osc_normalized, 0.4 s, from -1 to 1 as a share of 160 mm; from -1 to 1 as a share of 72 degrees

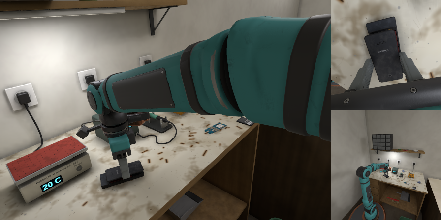R 463 339 37, 0 0 -100, 94 34 0, 53. Camera -16 194 424, 91 2 -41, -1 -100 -8

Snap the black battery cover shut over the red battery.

[0.034, 0.011, -0.049, 0.000, 0.000, 0.000, 0.09]
